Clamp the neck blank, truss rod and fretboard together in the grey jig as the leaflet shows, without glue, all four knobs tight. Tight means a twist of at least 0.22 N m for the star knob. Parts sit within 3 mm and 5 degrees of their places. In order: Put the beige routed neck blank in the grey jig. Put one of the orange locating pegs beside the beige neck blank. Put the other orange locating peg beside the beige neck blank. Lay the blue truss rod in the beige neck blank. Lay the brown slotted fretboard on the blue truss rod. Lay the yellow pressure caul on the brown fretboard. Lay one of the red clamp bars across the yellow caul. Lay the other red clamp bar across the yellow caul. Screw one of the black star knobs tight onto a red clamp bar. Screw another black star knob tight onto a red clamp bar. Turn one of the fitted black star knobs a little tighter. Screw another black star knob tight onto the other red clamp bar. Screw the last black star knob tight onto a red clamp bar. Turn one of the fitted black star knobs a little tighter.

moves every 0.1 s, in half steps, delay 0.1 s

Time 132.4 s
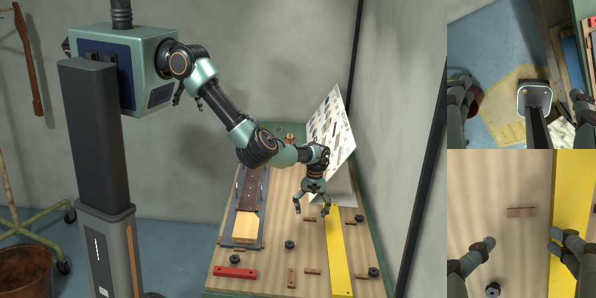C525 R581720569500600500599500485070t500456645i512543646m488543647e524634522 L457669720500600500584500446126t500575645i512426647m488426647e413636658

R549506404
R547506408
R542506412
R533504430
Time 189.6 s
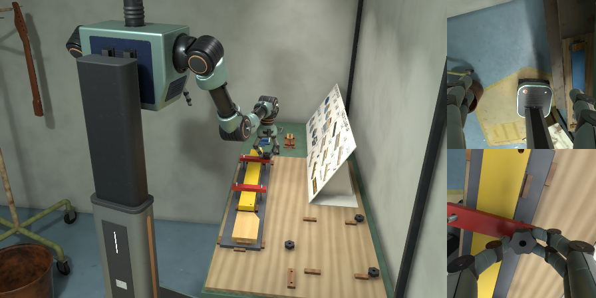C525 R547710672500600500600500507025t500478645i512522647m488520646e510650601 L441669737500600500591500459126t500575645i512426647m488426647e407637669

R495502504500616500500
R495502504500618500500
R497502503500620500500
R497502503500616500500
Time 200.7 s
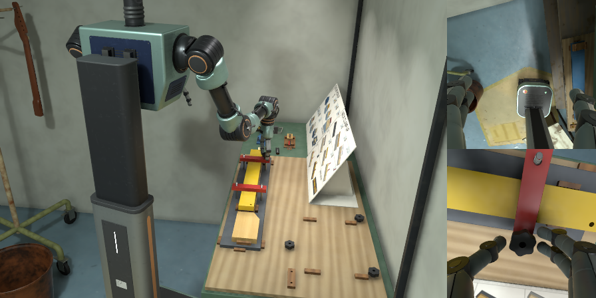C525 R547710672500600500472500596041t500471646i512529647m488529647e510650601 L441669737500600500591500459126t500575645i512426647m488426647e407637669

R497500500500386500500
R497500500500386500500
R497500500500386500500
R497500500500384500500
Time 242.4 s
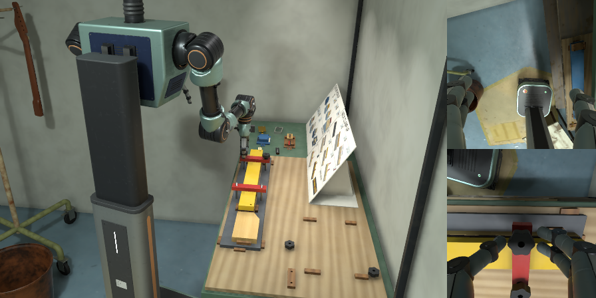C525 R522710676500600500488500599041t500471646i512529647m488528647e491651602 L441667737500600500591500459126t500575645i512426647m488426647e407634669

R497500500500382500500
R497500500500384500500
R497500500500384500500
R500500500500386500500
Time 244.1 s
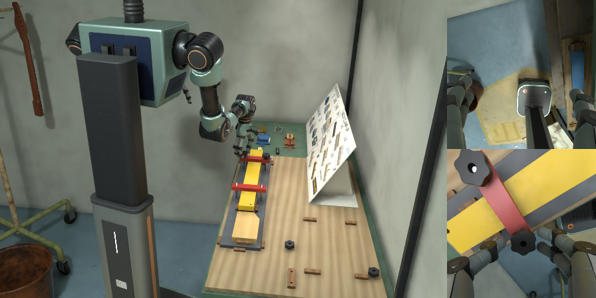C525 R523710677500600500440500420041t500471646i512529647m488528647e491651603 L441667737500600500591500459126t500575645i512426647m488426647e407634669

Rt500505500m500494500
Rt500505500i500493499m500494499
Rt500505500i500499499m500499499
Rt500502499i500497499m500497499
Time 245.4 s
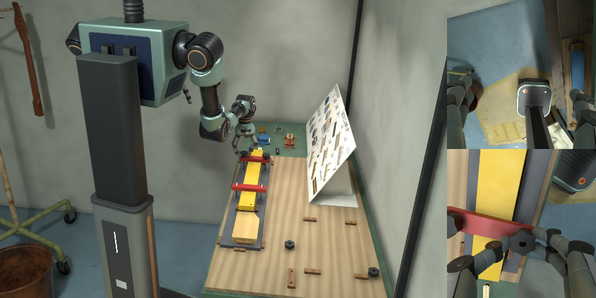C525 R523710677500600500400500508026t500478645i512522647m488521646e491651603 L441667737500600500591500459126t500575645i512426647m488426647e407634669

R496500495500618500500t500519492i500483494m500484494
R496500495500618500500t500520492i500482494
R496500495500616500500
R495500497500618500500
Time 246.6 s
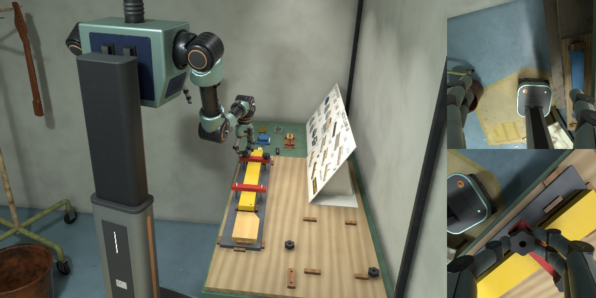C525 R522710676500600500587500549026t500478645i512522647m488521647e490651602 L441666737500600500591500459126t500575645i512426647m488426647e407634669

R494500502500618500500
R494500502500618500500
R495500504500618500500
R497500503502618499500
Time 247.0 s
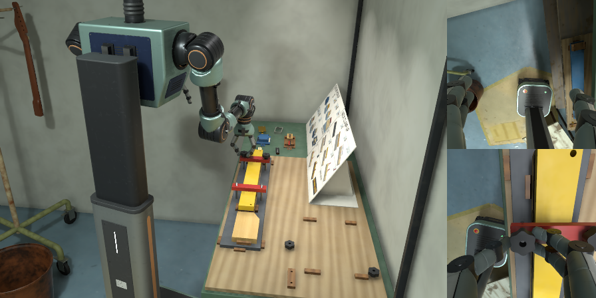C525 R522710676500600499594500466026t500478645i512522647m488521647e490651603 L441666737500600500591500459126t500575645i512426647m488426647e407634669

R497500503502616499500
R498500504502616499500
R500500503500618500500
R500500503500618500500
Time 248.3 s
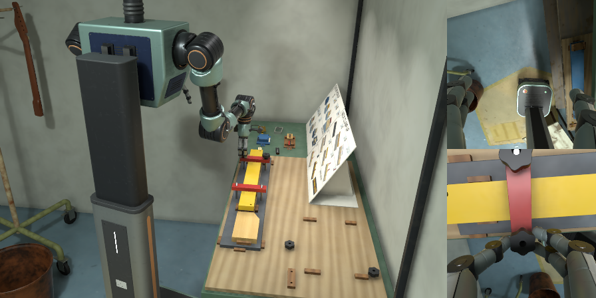C525 R522710677500600500484500401027t500478645i512522647m488521647e491651603 L441666737500600500591500459126t500575645i512426647m488426647e407634669

R499500498500484500500t500497500i500503500m500502500
R497500497500450500500t500496500i500503500m500503500
R496500498500412500500t500495500i500504500m500506500
R495502497500390500500i500503499
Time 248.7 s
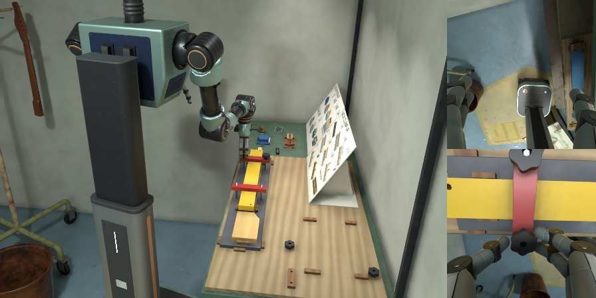C525 R522710677500600499510499400035t500474645i512526647m488525647e491651603 L441667737500600500591500459126t500575645i512426647m488426647e407634669

R496502498500386500500m500503499
R497500497500384500500
R497500497500384500500
R497500497500386500500
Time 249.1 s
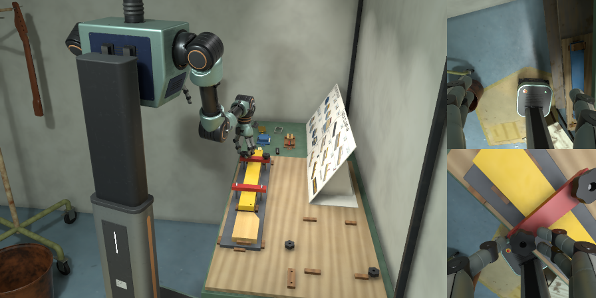C525 R522710677500600499580500440041t500471645i512529646m488529646e490651603 L441666737500600500591500459126t500575645i512426647m488426647e407634669

R496500498500386500500
R497500497500386500500
R497502497500386500500
R497502497500386500500
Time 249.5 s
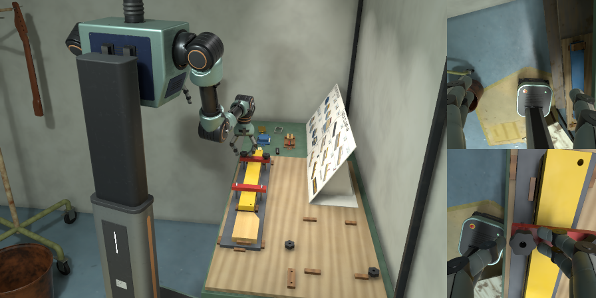C525 R522710676500600500600500510041t500471645i512529646m488529646e490651603 L441667737500600500591500459126t500575645i512426647m488426647e407634669

R497502497500382500500
R499500498500384500500
R499500498500384500500
R499500498498386501500
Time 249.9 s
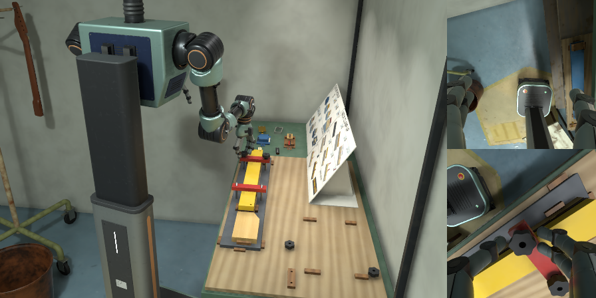C525 R522710676500600500559500581041t500471645i512529646m488529646e490651602 L441667737500600500591500459126t500575645i512426647m488426647e407634669

R499500498498382501500
R499500498500384500500
R499500498500382500500
R497502500500382500500
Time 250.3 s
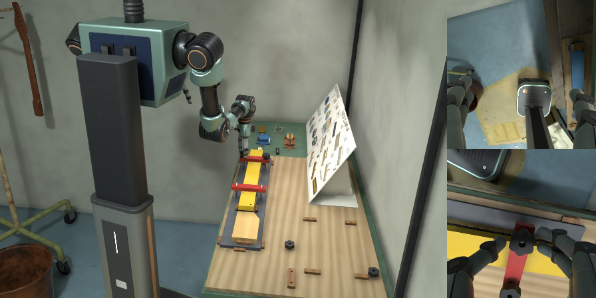C525 R522710676500600500480500598041t500471645i512529646m488529646e491651602 L441667737500600500591500459126t500575645i512426647m488426647e407634669

R497500500500384500500
R497500500500386500500
R497500500500386500500
R498502501500386500500
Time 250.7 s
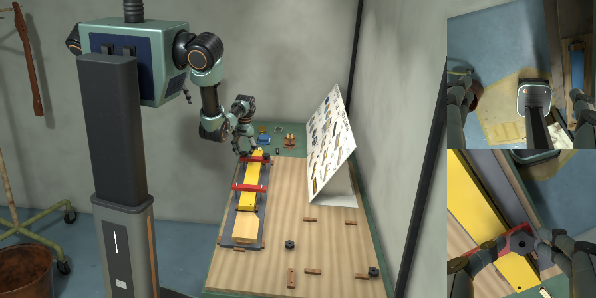C525 R523710676500600500413500549041t500471645i512529646m488529646e491651602 L441666737500600500591500459126t500575645i512426647m488426647e407634669

R498500501500382500500
R497500500500384500500
R497500500500384500500
R497500500500386500500
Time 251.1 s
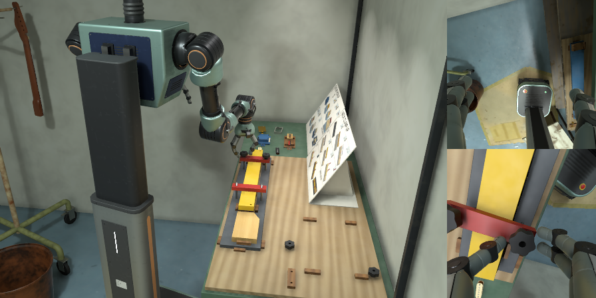C525 R523710677500600500409500458041t500471645i512529646m488529646e491651603 L441667737500600500591500459126t500575645i512426647m488426647e407634669

R497500500500414500500
R496500498500460500500
hold
hold
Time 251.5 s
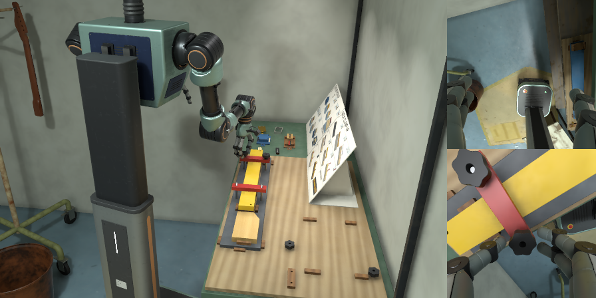C525 R523710677500600500440500420041t500471645i512529646m488529646e491651603 L441667737500600500591500459126t500575645i512426647m488426647e407634669

Rt500501500
Rt500505500i500495500m500496500
hold
Rt500505500
Rt500505500i500495500m500496500
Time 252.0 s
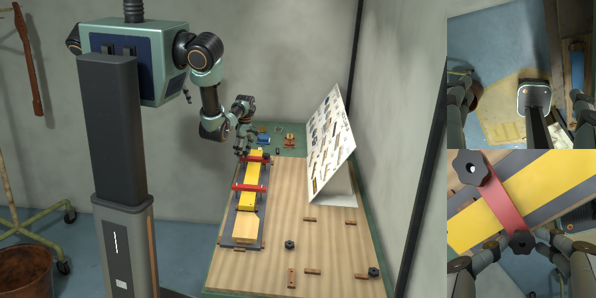C525 R522710677500600500440500420033t500475645i512525646m488526646e491651603 L441667737500600500591500459126t500575645i512426647m488426647e407634669

Rt500499500
Rt500499500i500495500m500496501
Ri500501500m500496501
Ri500501500m500496500
Rt500501500i500499500m500499500
Rt500510497i500492498m500493498
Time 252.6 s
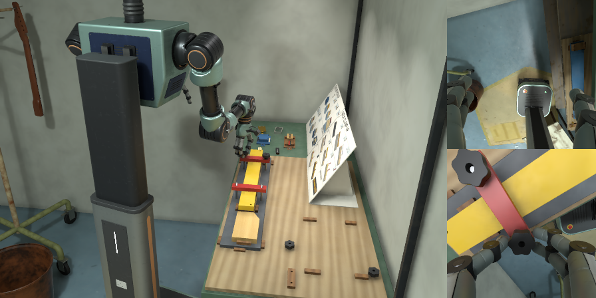C525 R522710677500600500440500420029t500476645i512522647m488521647e491651603 L441667737500600500591500459126t500575645i512426647m488426647e407634669

Rt500516495i500487496m500489496
Rt500513496i500489497
R499500498502528499500t500514495i500488496m500488496
R499500498502574499500t500514495
R499500498500606500500t500515494i500488496m500488496
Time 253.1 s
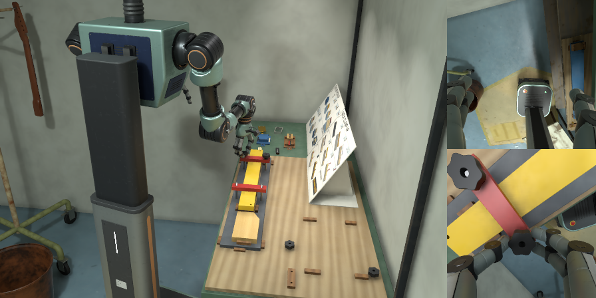C525 R522710677500600500429500429026t500477645i512521646m488520646e491651603 L441667737500600500591500459126t500575645i512426647m488426647e407634669

R499500498500618500500
R499500498500618500500t500517494i500486496m500486496
R497500500500616500500t500519493i500485495m500485495
R497500500500616500500
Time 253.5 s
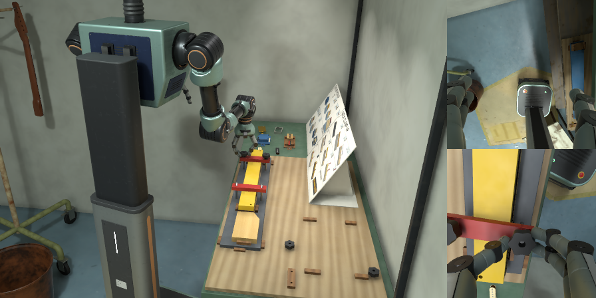C525 R523710676500600500400500505026t500477645i512521646m488520646e491651603 L441666737500600500591500459126t500575645i512426647m488426647e407634669

R496500498499618498500t500519492i500484494m500484494
R496500498499618498500t500520492
R496500498502616499500
R496500498502616499500
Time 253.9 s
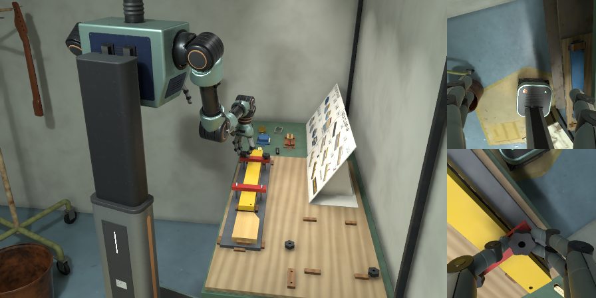C525 R523710676500600499438500579025t500477645i512520646m488520646e491651603 L441667737500600500591500459126t500575645i512426647m488426647e407634669

R496500498500618500500
R497500500500618500500
R497500500500618500500
R497500500500616500500
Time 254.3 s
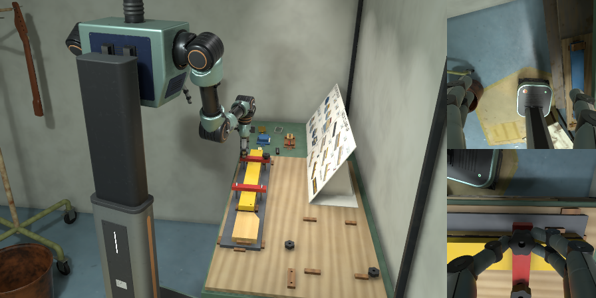C525 R522710676500600500530500596025t500477645i512520646m488520646e491651603 L441666737500600500591500459126t500575645i512426647m488426647e407634669

R497500500500616500500
R497500500500618500500
R496500501500618500500
R496500501500616500500
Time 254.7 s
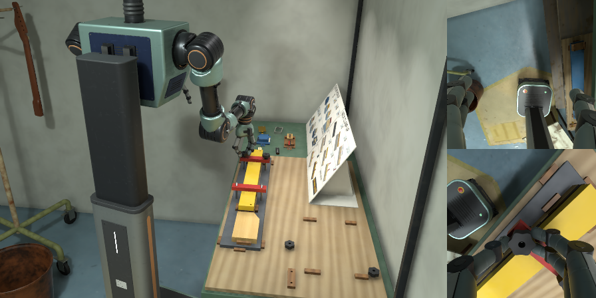C525 R522711676500600500586500551025t500477645i512520646m488520646e491651603 L441667737500600500591500459126t500575645i512426647m488426647e407634669

R496500501500618497500
R497500500500618497500
R497500500500618500500
R498500501500620500500
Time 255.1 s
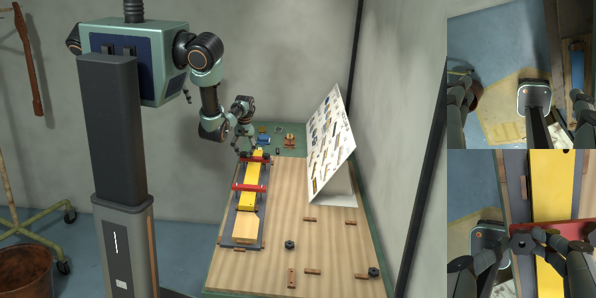C525 R522711676500600500595500469025t500477645i512520646m488520646e490651603 L441666737500600500591500459126t500575645i512426647m488426647e407634669

R498500501500618500500
R498500501502618499500
R498500501502618499500
R498500501500618500500
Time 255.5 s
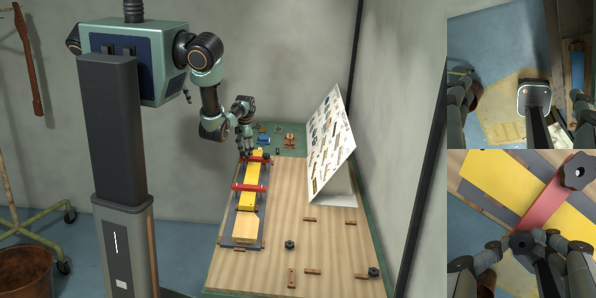C525 R522711677500600500530500405025t500478645i512520646m488520646e491651603 L441666737500600500591500459126t500575645i512426647m488426647e407634669

R498500501500600500500
R497500500500558500500
hold
hold
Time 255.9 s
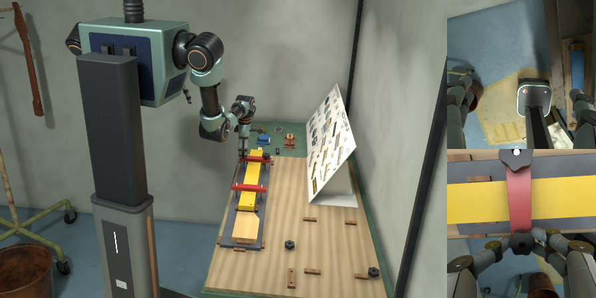C525 R522711677500600500484500401025t500478645i512520646m488520646e491651603 L441666737500600500591500459126t500575645i512426647m488426647e407634669

Rt500517494i500487496m500486495
R497500500502496499500t500507498i500494499m500494499
R498500501502492499500t500499500i500501500m500501500
R497500500500484500500t500498500i500502500m500502500
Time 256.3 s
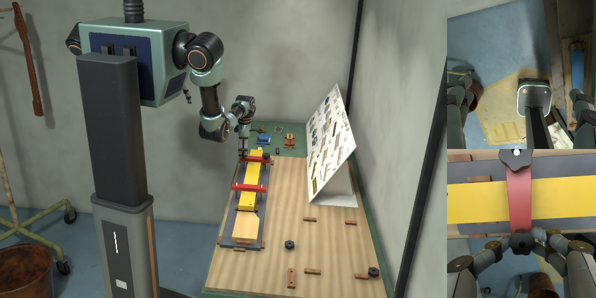C525 R522711677500600500486500401027t500477645i512522647m488521647e491651603 L441666737500600500591500459126t500575645i512426647m488426647e407634669

R497500500500448500500t500497500i500502500m500503500
R499500498500408500500t500496500i500503500m500503500
R499500498500388500500t500496500i500505500m500506500
R497502497500384500500m500506500
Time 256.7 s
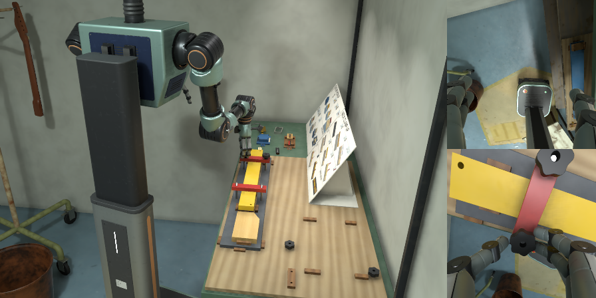C525 R522710677500600500531500405034t500473645i512525647m488524647e491651603 L441667737500600500591500459126t500575645i512426647m488426647e407634669

R496502498500384500500t500498500m500504500
R496502498500382500500m500501500
R496500498500384500500
R497500497500384500500
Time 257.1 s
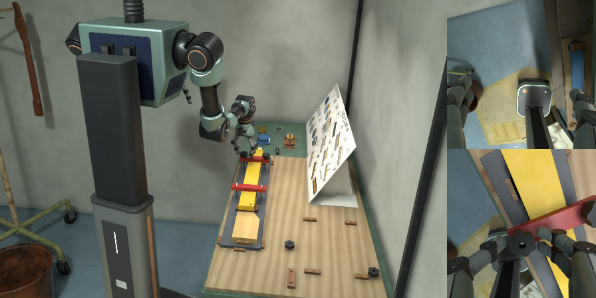C525 R522711677500600500595500470041t500471645i512528647m488529647e491651603 L441666737500600500591500459126t500575645i512426647m488426647e407634669

R497500497500384500500
R497500497500384500500
R497500497500386500500
R497500497500384500500
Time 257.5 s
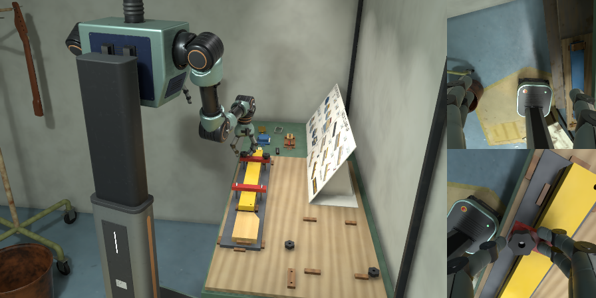C525 R522710676500600499591500542041t500471645i512528647m488529647e491651603 L441667737500600500591500459126t500575645i512426647m488426647e407634669

R497500497500384500500
R499502498500386500500
R499502498500384500500
R499500498500382500500
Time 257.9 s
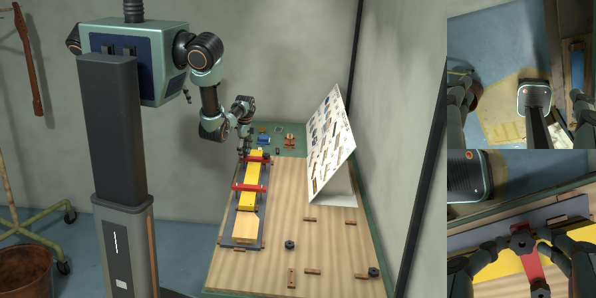C525 R522711676500600500519500598041t500471645i512528647m488529647e491651602 L441667737500600500591500459126t500575645i512426647m488426647e407634669

R499500498500384500500
R499500498500386500500
R497500500500384500500
R497500500500382500500
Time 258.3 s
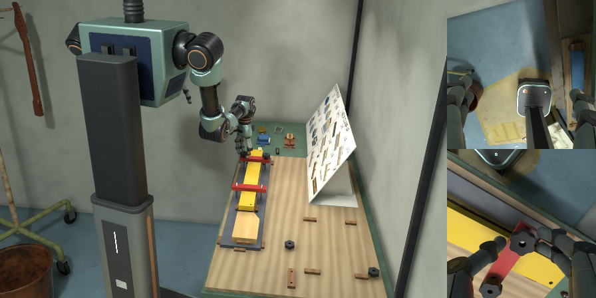C525 R523710676500600500449500586041t500471645i512528647m488529647e491651602 L441666737500600500591500459126t500575645i512426647m488426647e407634669

R497502500500382500500
R498500501500384500500
R498500501500384500500
R497500500500386500500
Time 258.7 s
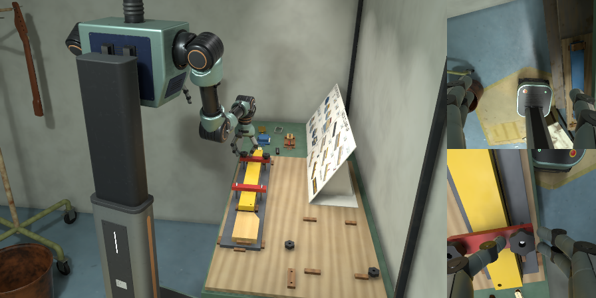C525 R523710677500600500402500518041t500471645i512528647m488529647e491651602 L441666737500600500591500459126t500575645i512426647m488426647e407634669

R497500500500386500500
R497500500500384500500
R497500500500384500500
R497500500500416500500
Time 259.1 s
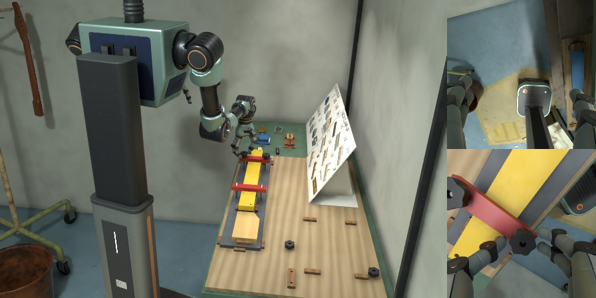C525 R523710677500600500427500431041t500471645i512528647m488529647e491651603 L441666737500600500591500459126t500575645i512426647m488426647e407634669

R497500500500462500500
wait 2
Rt500501500i500498500m500498500
Rt500504500i500495500m500495500
Ri500495500m500495500
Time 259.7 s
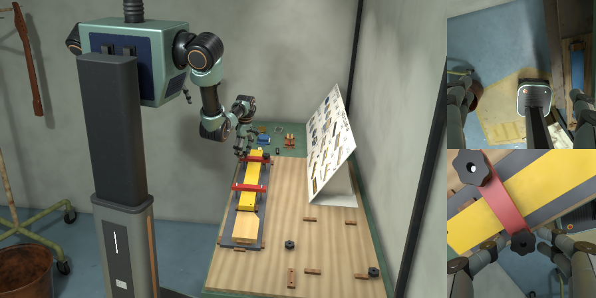C525 R523710677500600500440499420039t500471645i512528647m488528647e491651603 L441667737500600500591500459126t500575645i512426647m488426647e407634669

Rt500504500i500495500m500495500
Rt500504500i500495500m500495500
Rt500504501i500498500m500495500
Rt500504501i500500499m500499500
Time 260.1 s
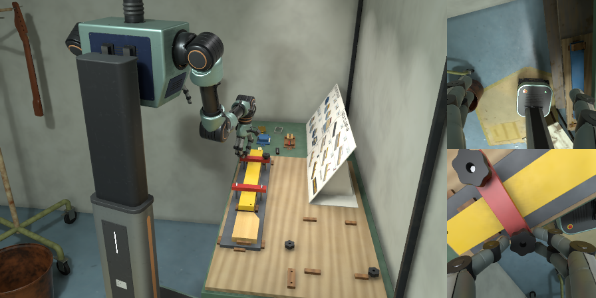C525 R523710677500600500440499420029t500476645i512523647m488523647e491651603 L441666737500600500591500459126t500575645i512426647m488426647e407634669

Rt500505498i500495498m500495498
Rt500512495i500488496m500489496
Rt500514494i500486496m500487495
R497500500502502499500m500487496
R499500498502534499500
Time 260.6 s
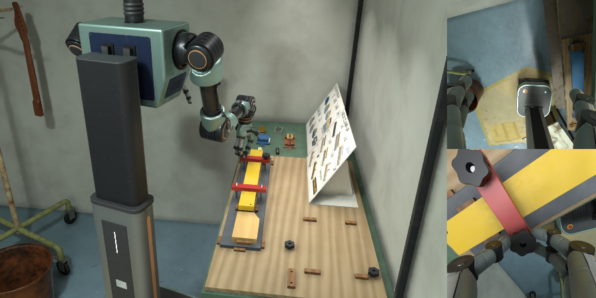C525 R523711677500600500439500420026t500478645i512521646m488521646e491651603 L441667737500600500591500459126t500575645i512426647m488426647e407634669

R499500498500580500500
R499500498500606500500i500488497
R497500497499616498500
R497500497499616498500t500515494i500487496m500487496
